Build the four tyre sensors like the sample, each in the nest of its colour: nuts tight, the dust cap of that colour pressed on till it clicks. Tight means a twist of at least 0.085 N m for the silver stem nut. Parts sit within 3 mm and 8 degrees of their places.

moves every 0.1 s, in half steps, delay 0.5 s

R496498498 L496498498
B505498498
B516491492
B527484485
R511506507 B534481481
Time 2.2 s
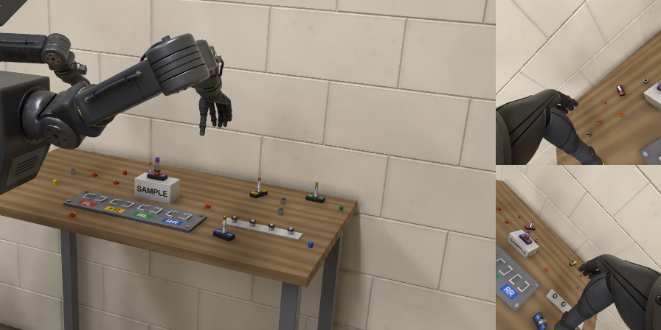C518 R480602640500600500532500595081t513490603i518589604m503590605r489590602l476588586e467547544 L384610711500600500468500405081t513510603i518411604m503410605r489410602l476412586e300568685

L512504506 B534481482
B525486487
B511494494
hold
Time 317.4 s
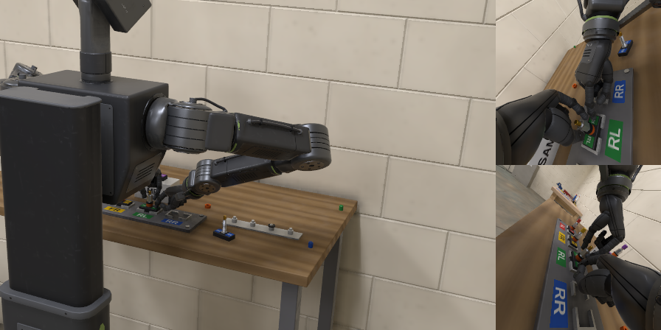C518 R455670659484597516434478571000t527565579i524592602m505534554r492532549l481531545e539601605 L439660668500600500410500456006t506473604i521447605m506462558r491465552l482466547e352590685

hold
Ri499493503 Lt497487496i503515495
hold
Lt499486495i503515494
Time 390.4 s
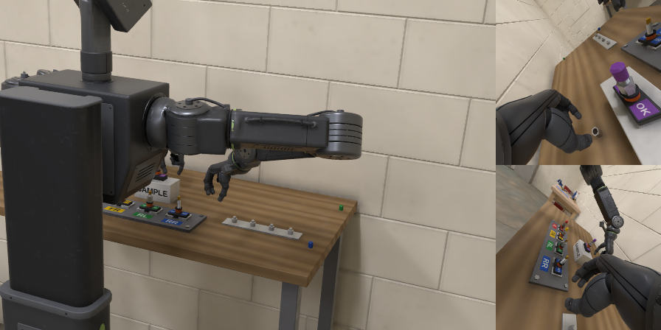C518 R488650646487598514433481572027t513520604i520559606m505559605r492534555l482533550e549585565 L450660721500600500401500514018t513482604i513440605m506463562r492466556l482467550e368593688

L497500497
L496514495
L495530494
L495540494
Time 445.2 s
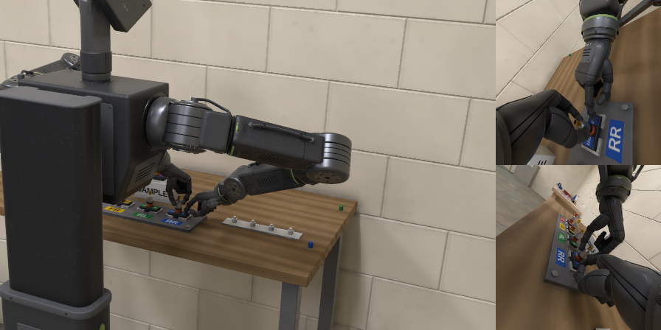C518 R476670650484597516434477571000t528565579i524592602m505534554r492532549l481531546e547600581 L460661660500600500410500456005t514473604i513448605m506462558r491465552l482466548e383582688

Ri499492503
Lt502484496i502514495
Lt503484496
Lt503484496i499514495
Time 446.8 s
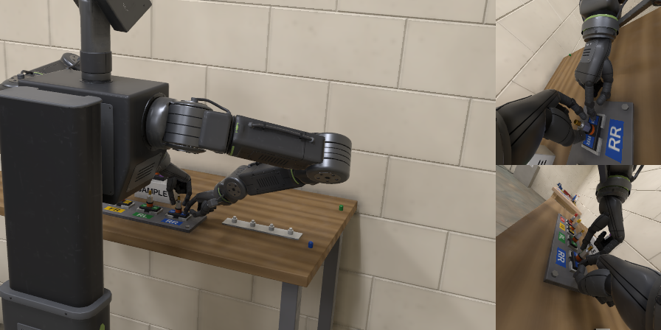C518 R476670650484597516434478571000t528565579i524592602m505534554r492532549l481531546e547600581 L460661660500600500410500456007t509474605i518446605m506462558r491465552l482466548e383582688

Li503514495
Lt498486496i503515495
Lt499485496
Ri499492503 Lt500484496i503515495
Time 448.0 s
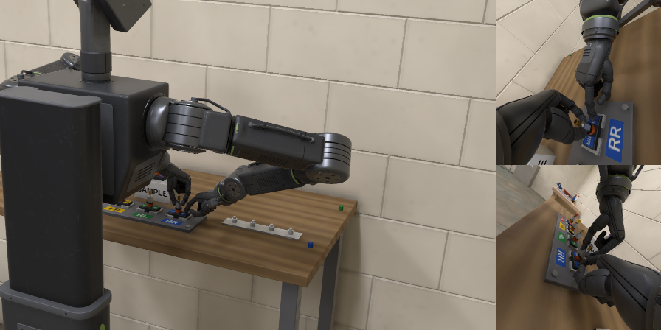C518 R476670650484597516434478571000t528565579i524592602m505534554r492532549l481531546e547600581 L460661660500600500410500456000t508470605i520451605m506462558r491465552l482466548e383582688

Lt508506500i493495501
Lt511505500i489495500
Lt509502500i491499500
Lt505495499i496505499
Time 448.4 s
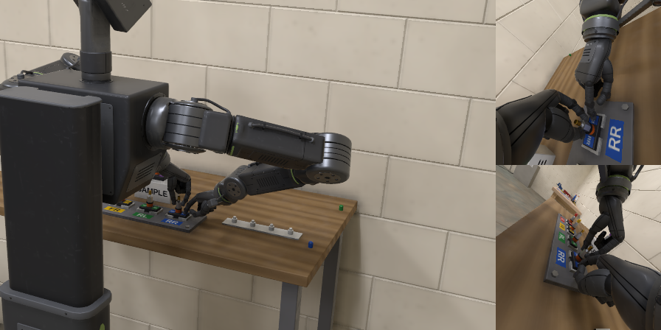C518 R476670650484597516434477571000t528565579i524592602m505534554r492532549l481531546e547600581 L460661660500600500410500456000t503470605i524451604m506462558r491465552l482466548e383582688

Lt502488497i500512497
Lt501484496i502516496
Lt498485496
Li503515495
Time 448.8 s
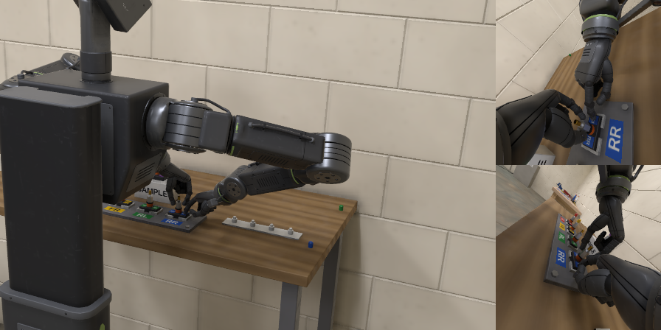C518 R476670650484597516434478571000t528565579i524592602m505534554r492532549l481531546e547600581 L460661660500600500410500456008t509474605i518446605m506462558r491465552l482466548e383582688

hold
Lt501485495i503515494
hold
Lt502484496i502515495
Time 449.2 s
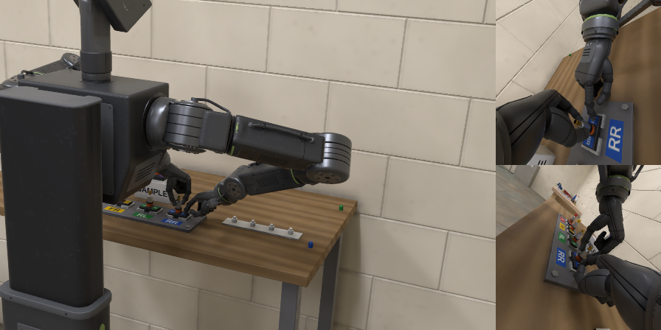C518 R476670650484597516434478571000t528565579i524592602m505534554r492532549l481531546e547600581 L460661660500600500410500456004t514472604i513449605m506462558r491465552l482466548e383582688

Ri499493502
Lt502484496
Lt503484496
Lt496498499i504502499
Lt494500499i506500499
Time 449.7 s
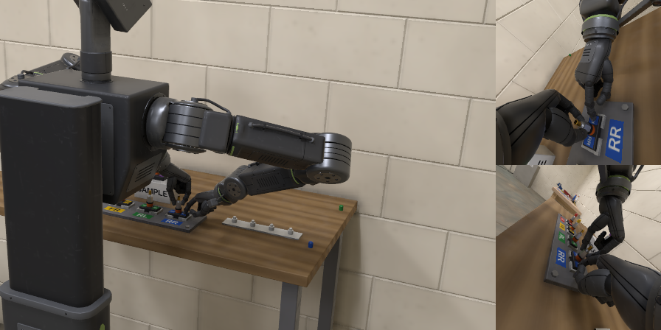C518 R476670650484597516434477571000t528565579i524592602m505534554r492532549l481531546e547600581 L460661660500600500410500456002t509471604i516450605m506462558r491465552l482466548e383582688

Lt494501499i505499499
Ri499493503 Lt499503500i501497500
Lt505505500i495495500
Lt510505500i490495500
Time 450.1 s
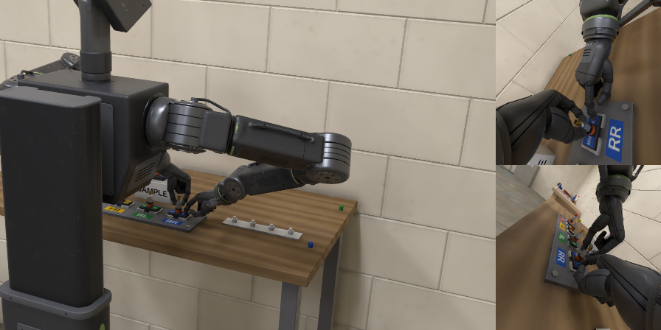C518 R476670650484597516434478571000t528565579i524592602m505534554r492532549l481531546e547600581 L460661660500600500410500456000t508470605i520451606m506462558r491465552l482466548e383582688

Lt511504500i490496500
Ri499494502 Lt507498499i494502499
Lt503491498i498510498
Lt501485496i501515496
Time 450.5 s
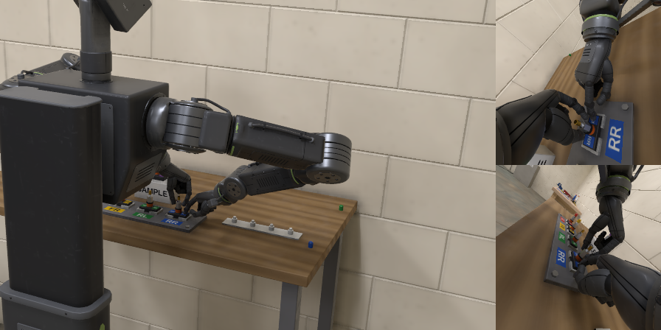C518 R476670650484597516434478571000t528565579i524593602m505534554r492532549l481531546e547600581 L460661660500600500410500456003t503471604i524449605m506462558r491465552l482466548e383582688

Lt497485496i502515496
hold
Ri500494502 Lt498485496i503515495
Lt501485496
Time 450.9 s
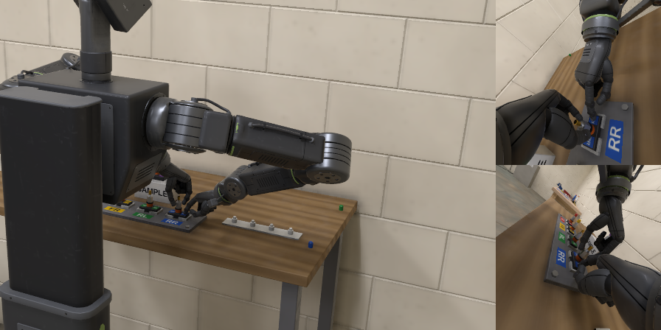C518 R476670650484597516434477571000t528565579i524593602m505534554r492532549l481531546e547600581 L460661660500600500410500456006t514474604i513448604m506462558r491465552l482466548e383582688

Lt502485496
Lt502484496i503515495
hold
Lt503484496
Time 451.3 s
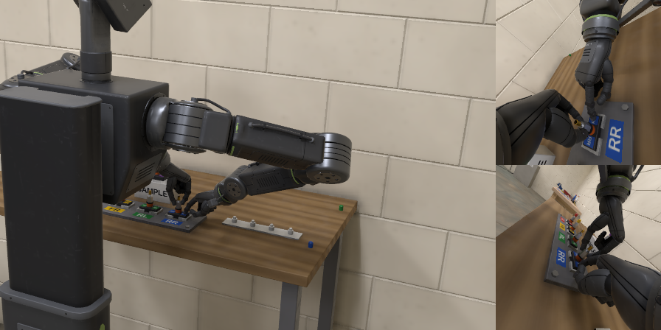C518 R476670650484597516434477571000t528565579i524593602m505534554r492532549l481531546e547600581 L460661660500600500410500456003t510471604i513449605m506462558r491465552l482466548e383582688

Li499514495
Ri499494501 Lt497498500i502502500
Lt495499499i504500499
Ri499493501 Lt494501499i505499499
Ri499492502 Lt497502499i502498499
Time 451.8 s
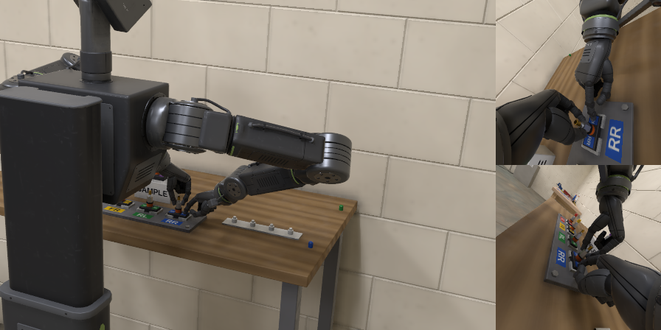C518 R476670650484597516434478571000t528565579i524593602m505534554r492532549l481531546e547600581 L460661660500600500410500456000t508470605i519451605m506462558r491465552l482466548e383582688

Lt503505500i497495500
Ri499493502 L499500498t508506500i491494500
Lt511504500i489496500
Lt508500500i492500500
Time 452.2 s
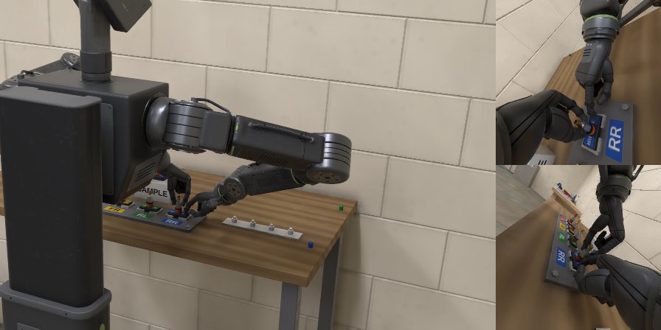C518 R476671650484597516434478571000t528565579i524593601m505534554r492532549l481531546e547600581 L460661660500600500410500456000t504470605i523451605m506462558r491465552l482466548e383582688

Ri499493503 Lt505493499i497507499
Ri499492503 Lt502487497i501513497
Ri499493503 Lt501484496i502516496
Ri499492503 Lt498485496
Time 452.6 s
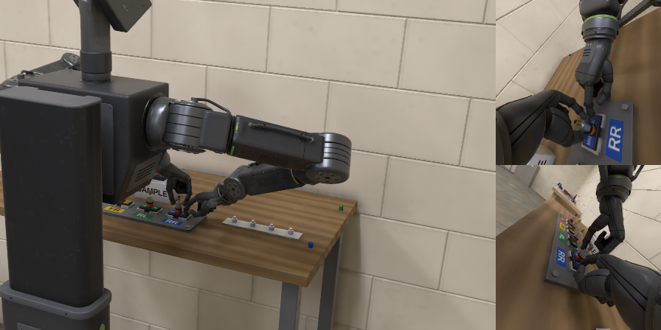C518 R476671650485597516434478571000t528565579i524592601m505534554r492532549l481531546e547600581 L460661660500600500410500456008t508474604i519446605m506462558r491465552l482466548e383582688

Li503515495
Lt500485495
Ri499493503
Lt502485495i503515494
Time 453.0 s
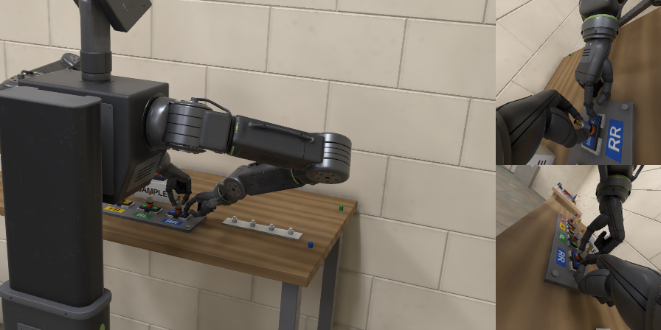C518 R476671650485597516434478571000t528565579i524592601m505534554r492532549l481531546e547600581 L460661660500600500410500456005t514473604i513448605m506462558r491465552l482466548e383582688

Lt502484496
Li502515495
Ri499494502
Lt504484496
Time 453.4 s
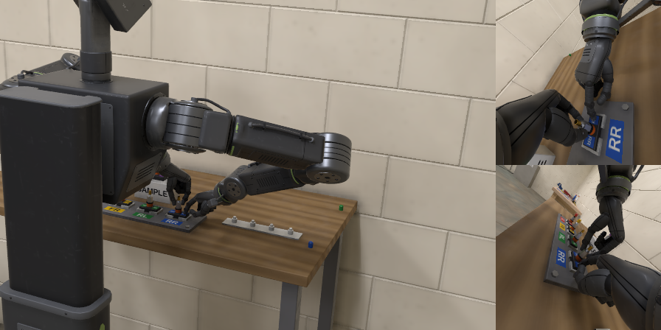C518 R476670650484597516434478571000t528565579i524592602m505534554r492532549l481531546e547600581 L460661660500600500410500456002t510471604i514450605m506462558r491465552l482466548e383582688

Lt496498500i502501500
Ri500494502 Lt493500499i504499499
Lt494501499i503498499
Lt500503499i500496499
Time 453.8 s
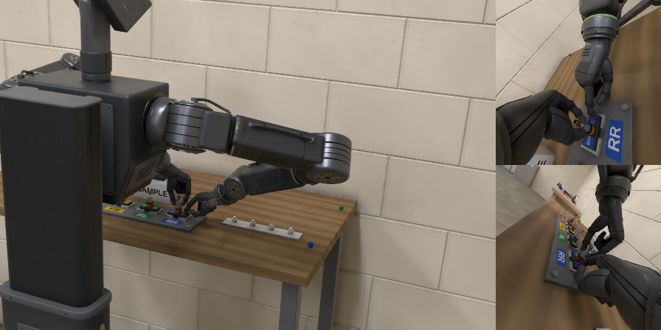C518 R476670650484597516434477571000t528565579i524592602m505534554r492532549l481531546e547600581 L460661660500600500410500456001t508470605i519451605m506462558r491465552l482466548e383583688

Lt507506500i494494500
Lt511506500i490495500
Lt510503500i490498500
Lt506497499i495504499
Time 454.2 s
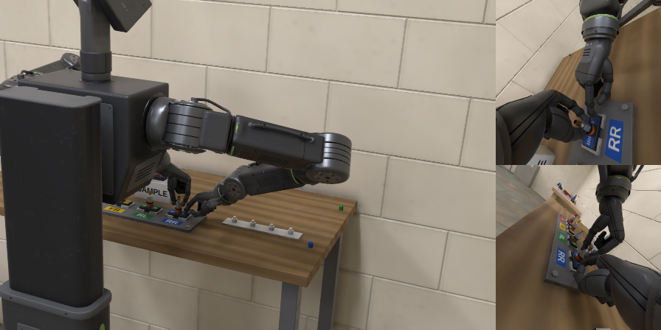C518 R476670650484597516434477571000t528565579i524593602m505534554r492532549l481531546e547600581 L460661660500600500410500456000t504470605i523452605m506462558r491465552l482466548e383582688

Lt503489498i500511498
Lt501484496i502515496
Lt498485496i502515496
Lt498485496
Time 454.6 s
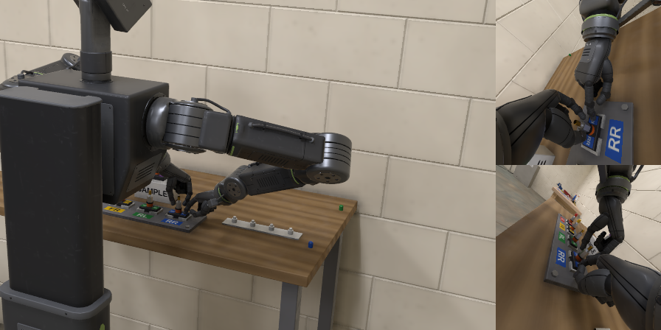C518 R476670650484597516434477571000t528565579i524593602m505534554r492532549l481531546e547600581 L460661660500600500410500456008t510475604i516446605m506462558r491465552l482466548e383583688

Li503515495
Lt499484495
Lt501484495
Li502514495
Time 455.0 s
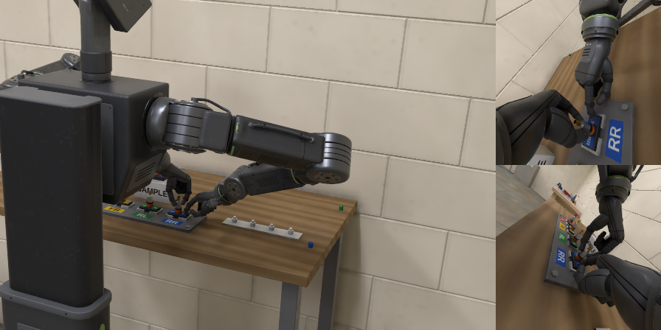C518 R476670650484597516434478571000t528565579i524593602m505534554r492532549l481531546e547600581 L460661660500600500410500456004t513473604i513449605m506462558r491465552l482466548e383582688

Ri499494501 Lt503484496
Lt503484496i502515495
Ri499493502
Ri499492502 Lt496497500i503502500
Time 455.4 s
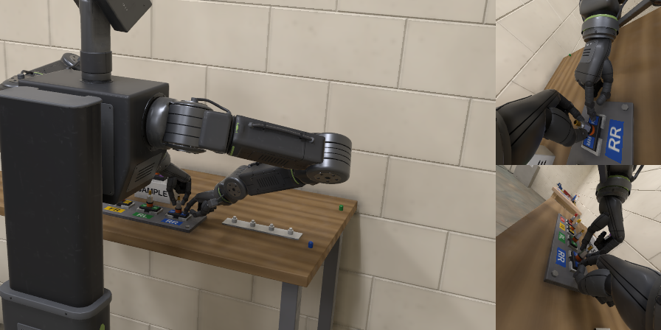C518 R476670650484597516434477571000t528565579i524593602m505534554r492532549l481531546e547600581 L460661660500600500410500456002t509471604i515450605m506462558r491465552l482466548e383582688

Lt494500500i503499500
Lt494501499i503498499
Lt498503499i501497499
Lt504505500i496495500
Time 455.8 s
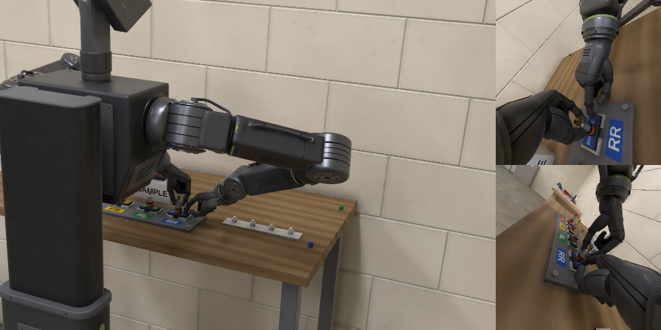C518 R476671650484597516434478571000t528565579i524592601m505534554r492532549l481531546e547600581 L460661660500600500410500456000t508470605i520452605m506462558r491465552l482466548e383582688

Lt510506500i491494500
Ri499492503 Lt511504500i489496500
Lt508499499i493501499
Lt504492498i498508498
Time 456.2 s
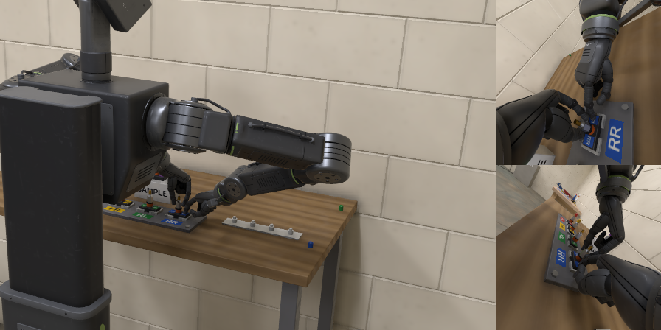C518 R476671650484597516434478571000t528565579i524592601m505534554r492532549l481531546e547600581 L460661660500600500410500456000t502470604i524451605m506462558r491465552l482466548e383583688

Ri499492503 Lt501486497i501515497
Lt501484496i502516496
Lt498486496
Ri499493503 Lt498485496i503515495
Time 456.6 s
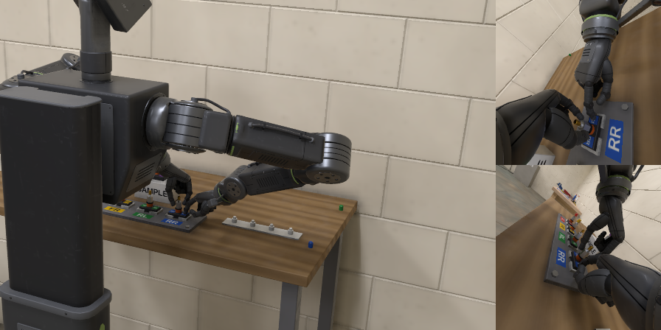C518 R476670650484597516434478571000t528565579i524592601m505534554r492532549l481531546e547600581 L460661660500600500410500456009t513475604i514445605m506462558r491465552l482466548e383583688

hold
Lt499484495i503515494
Ri500493503 Lt500483495i503515494
hold
Ri500492502 Lt500483496i501514495
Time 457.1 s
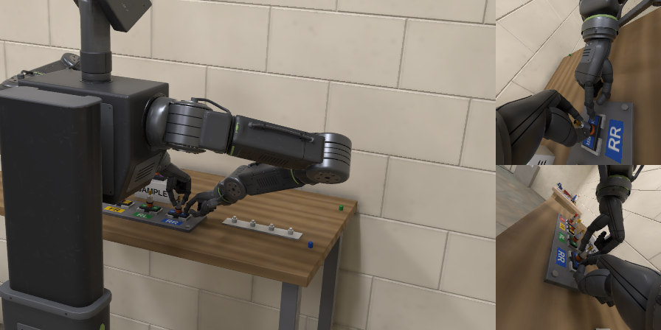C518 R476670650484597516434478571000t528565579i524592602m505534554r492532549l481531546e547600581 L460661660500600500410500456004t513472604i513449605m506462558r491465552l482466548e383582688

Ri499490503 Lt502483496i499514495
Ri499491502
Ri499494502 Lt502491498i500508497
Lt496497499i502502499
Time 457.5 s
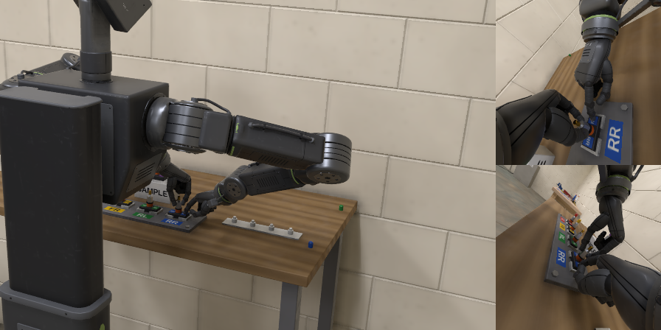C518 R476670650484597516434477571000t528565579i524593602m505534554r492532549l481531546e547600581 L460661660500600500410500456003t511472605i516450605m506462558r491465552l482466548e383582688

Lt493501499i504498500
Lt495502499i502497500
Lt501504500i498495500
Ri500494502 Lt507505500i493495500
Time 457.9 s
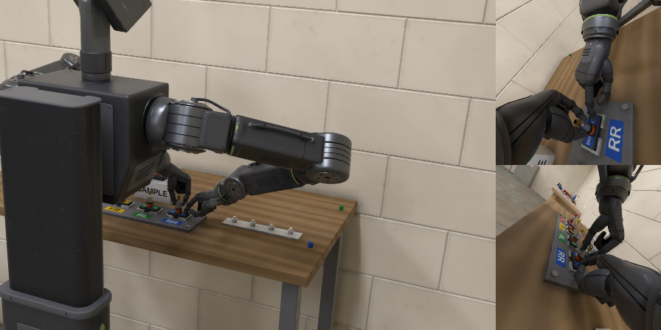C518 R476670650484597516434477571000t528565579i524592602m505534554r492532549l481531546e547600581 L460661660500600500410500456000t508470605i521452605m506462558r491465552l482466548e383582688

Lt510505500i491496500
Lt499500500i501500500
Lt501501500i498500500m500501502r500500501
Ri499493502 Lt503501500i496499500m499501504r500500502l500501502
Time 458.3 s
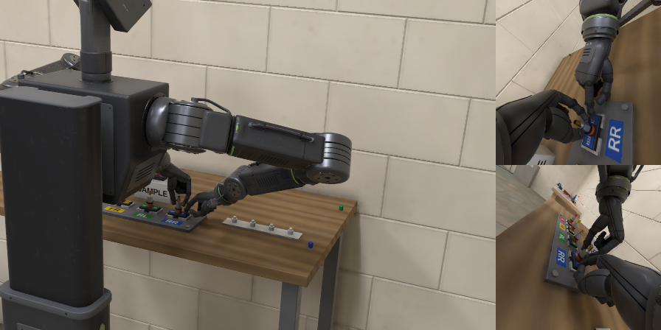C518 R476670650484597516434477571000t528565579i524593602m505534554r492532549l481531546e547600581 L460661660500600500410500456001t503470605i524451605m506462558r491465552l482466548e383583688

hold
Lt503503500i496498500l500501502
Lm500500501r500501501
L497500500500494500500
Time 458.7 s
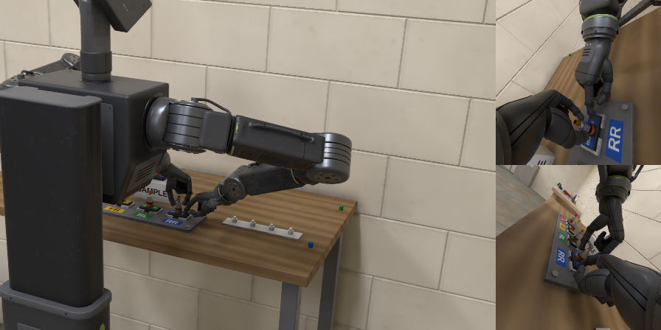C518 R476670650484597516434478571000t528565579i524593602m505534554r492532549l481531546e547600581 L460661660500600500410500456008t508475605i519446605m506462558r491465552l482466548e383583688

L497500500500482500500
L499500498500470500500r500501501
L499500498500464500500
L499500498500462500500e527516495
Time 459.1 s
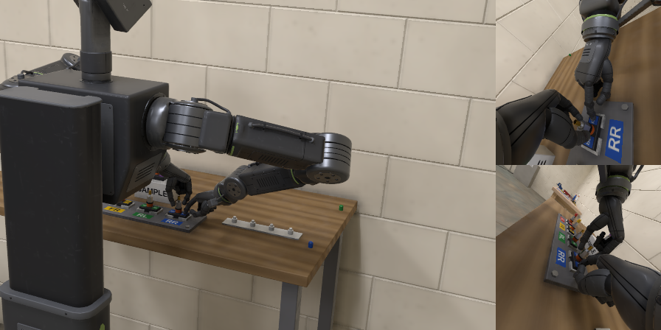C518 R476670650484597516434478571000t528565579i524592602m505534554r492532549l481531546e547600581 L460661660500600500410500456009t513476605i513445605m505463562r491465554l482467549e383582688

L497500500500460500500
L497500500500460500500e533510492
L497500500500460500500e540496492
L499500498500466500500
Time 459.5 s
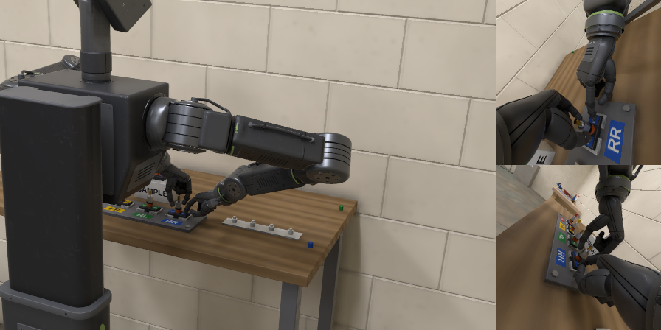C518 R476670650484597516434478571000t528565579i524592602m505534554r492532549l481531546e547600581 L460661660500600500415500447011t512478605i513444605m505463563r491466555l482468550e385585688

hold
L499498498
hold
Ri499492502 Lt500494500i500504500
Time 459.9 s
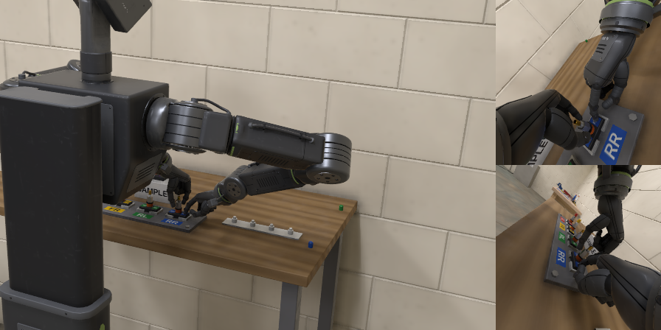C518 R476670650484597516434478571000t528565579i524592602m505534554r492532549l481531546e547600581 L460661660500600500430500429011t512478605i513444605m505463563r491466556l482467550e390587687

hold
Lt500494500i500505500
Ri499492503 Lt500494500i500505500
Ri499491503 Lt500499499i500505500
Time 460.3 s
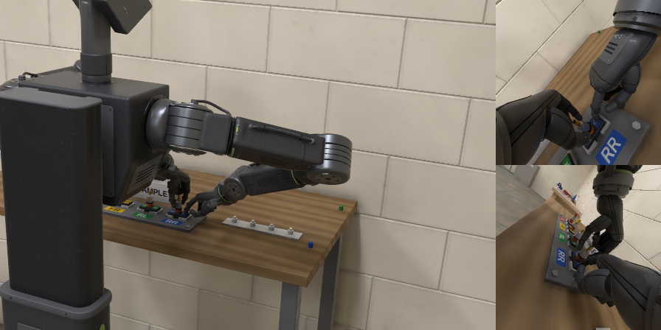C518 R476671650484597516434478571000t528565579i524593602m505534554r492532549l481531546e547600581 L460661660500600500438500421011t512478605i513444605m505463563r491466556l482467550e393586687

Lt501494498i501505498
Ri499492503 Lt502484494i503514494m500500498r500500498l500499498
Lt503475490i504522490m500500497l501500498
L497498500500508500500t503474488i504523489r500500497l501500498e501482502
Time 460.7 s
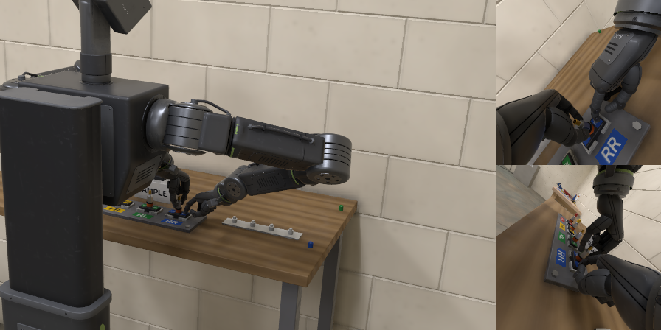C518 R476671650484597516434478571000t528565579i524592601m505534554r492532549l481531546e547600581 L460661660500600500439500421005t512473605i513448605m505463563r491466556l482467550e393586687

L499498498500524500500t503475489m500500497l501500498e497468500
L499498498500538500500m500500497r500500498
Ri500493502 L499498498500548500500t502476489r500500498l500500498
L497500500500550500500m500500497r500500498l500500498
L499500498500552500500e470476505
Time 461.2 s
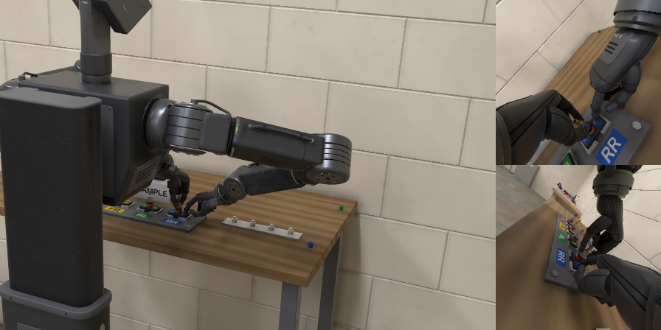C518 R476670650484597516434478571000t528565579i524592602m505534554r492532549l481531546e547600581 L460661660500600500438500421002t513471604i514450605m505463560r492466554l482467548e393586687

L499498498500552500500m500500498r500500498l500500498
L499498498499552498500t500476489m500500498r500500498l500499498e477468501
L499498498499552498500
L499498498499552498500
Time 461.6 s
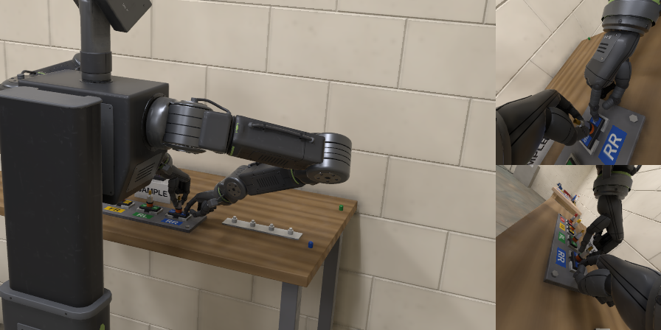C518 R476670650484597516434477571000t528565579i524592602m505534554r492532549l481531546e547600581 L460661660500600500423500436001t514470604i514450605m505463557r492467552l482467546e389581687

L499498498500552500500m500499498r500499499l500499499
L499498498500550500500
Ri499494502 L499498498500550500500
L499498498500550500500
